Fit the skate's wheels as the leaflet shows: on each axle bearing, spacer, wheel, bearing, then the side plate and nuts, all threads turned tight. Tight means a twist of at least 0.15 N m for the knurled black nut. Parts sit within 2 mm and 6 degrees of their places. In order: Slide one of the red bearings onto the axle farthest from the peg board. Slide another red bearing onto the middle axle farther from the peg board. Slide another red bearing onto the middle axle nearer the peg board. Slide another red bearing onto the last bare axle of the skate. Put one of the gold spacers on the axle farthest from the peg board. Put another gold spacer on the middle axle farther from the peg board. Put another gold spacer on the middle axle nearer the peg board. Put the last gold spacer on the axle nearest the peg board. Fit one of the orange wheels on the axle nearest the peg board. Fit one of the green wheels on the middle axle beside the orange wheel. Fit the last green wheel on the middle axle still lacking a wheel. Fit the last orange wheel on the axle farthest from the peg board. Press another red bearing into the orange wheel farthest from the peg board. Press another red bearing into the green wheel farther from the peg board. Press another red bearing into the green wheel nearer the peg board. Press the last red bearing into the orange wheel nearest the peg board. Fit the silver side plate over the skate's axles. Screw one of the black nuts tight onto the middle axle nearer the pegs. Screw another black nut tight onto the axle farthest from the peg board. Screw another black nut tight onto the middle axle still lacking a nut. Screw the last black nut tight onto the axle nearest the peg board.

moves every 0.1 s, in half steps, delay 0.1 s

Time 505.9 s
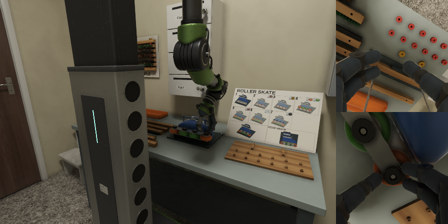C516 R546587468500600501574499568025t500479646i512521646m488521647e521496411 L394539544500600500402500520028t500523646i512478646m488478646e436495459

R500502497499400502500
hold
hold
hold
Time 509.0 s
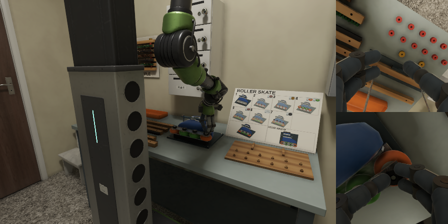C516 R547587469500600499521499402006t500490641i512510646m488515647e505492389 L394539544500600500402500520028t500523646i512478646m488478646e436495459

R492506494501574498500
R490506497501546498500
hold
hold
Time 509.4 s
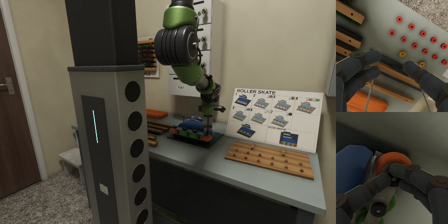C516 R547587469500600500484500401004t500490641i512506645m488516646e506491385 L394539544500600500402500520028t500523646i512478646m488478646e436495459

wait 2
Rt500515493i500491494m500479492
Rt500505499i500500498m500489496
Rt500493503i500511501m500501499
Rt500487504i500516502m500506500
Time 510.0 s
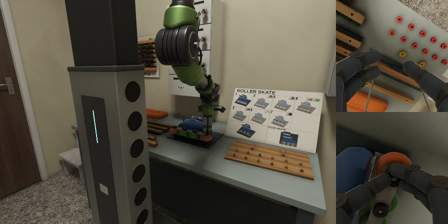C516 R547587469501600500482500402004t500490641i512506644m488516646e506491385 L394539544500600500402500520028t500523646i512478646m488478646e436495459

Rt500484505i500518503m500506501
Rt500487503i500519504m500505501
Rt500496501i500520504m500503501
Ri500522504
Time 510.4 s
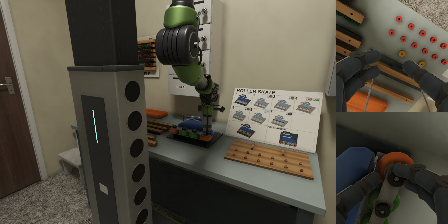C516 R547587470501600500481501402025t500475646i512511643m488523646e506491385 L394539544500600500402500520028t500523646i512478646m488478646e436495459

R489492494500502503500t500501500i500523505
R494466498t500501500i500525505
R517428520500504500500i500504501m500499500
R542402540500508500500i500492499m500498500
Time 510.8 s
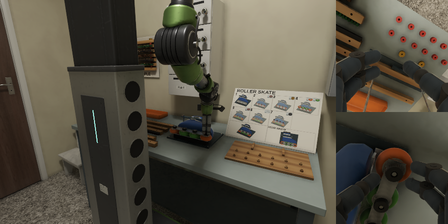C516 R547582470500600500480500402035t500477646i512534648m488524647e505491384 L394539544500600500402500520028t500523646i512478646m488478646e436495459

R569386552500512500500i500489499
R587378549500518500500i500492499
R598378532499522502500
R606382510497526500500
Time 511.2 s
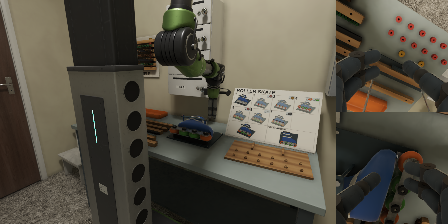C516 R557565477500600501473501404029t500477646i512523647m488522647e506492388 L394539544500600500402500520028t500523646i512478646m488478646e436495459

R613390483498526499500
R615402455498526499500
R614416428500526500500
R609432406500526500500
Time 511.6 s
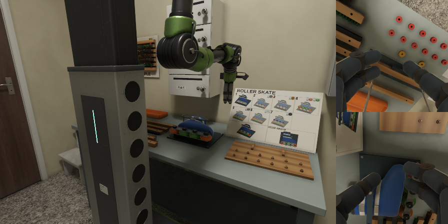C516 R579545473499600500457500410028t500477646i512523647m488522647e507495400 L394539544500600500402500520028t500523646i512478646m488478646e436495459

R602446387498526499500
R591460372498526499500
R577472361498526499500
R564484351498526499500
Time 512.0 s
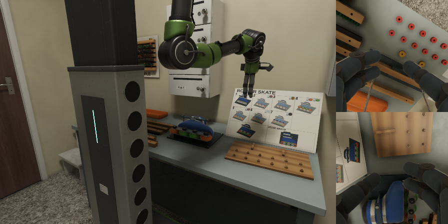C516 R595537453499600501443500418028t500477646i512523647m488522647e507495406 L394539544500600500402500520028t500523646i512478646m488478646e436495459

R551492345498526499500
R535500342498526499500
R519506339498524499500
R501514339497524500500
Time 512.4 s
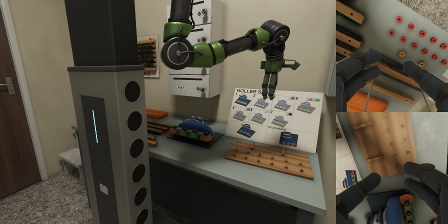C516 R603536430500600501433501426028t500477646i512523647m488522647e506495410 L394539544500600500402500520028t500523646i512478646m488478646e436495459

R485518347497520500500
R470520364497514500500
R469516393498508499500
R479510438
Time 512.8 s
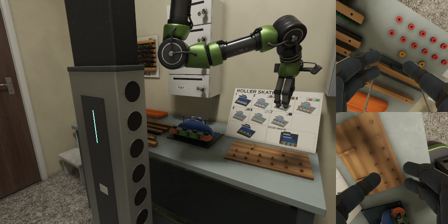C516 R600538404500600501425500434028t500477646i512523647m488522647e506495416 L394539544500600500402500520028t500523646i512478646m488478646e436495459

hold
R497504495
hold
hold
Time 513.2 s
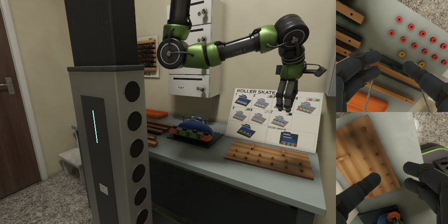C516 R598540399500600500424500435028t500477646i512523647m488522647e505495418 L394539544500600500402500520028t500523646i512478646m488478646e436495459

hold
hold
hold
hold
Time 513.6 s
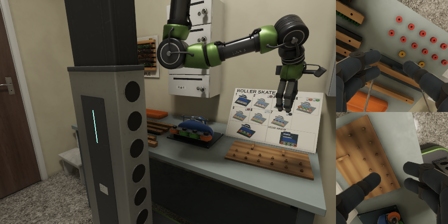C516 R598540399500600500424500435028t500477646i512523647m488522647e505495418 L394539544500600500402500520028t500523646i512478646m488478646e436495459

hold
hold
hold
hold
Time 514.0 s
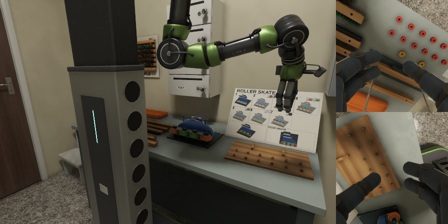C516 R598540399500600500424500435028t500477646i512523647m488522647e505495418 L394539544500600500402500520028t500523646i512478646m488478646e436495459

done
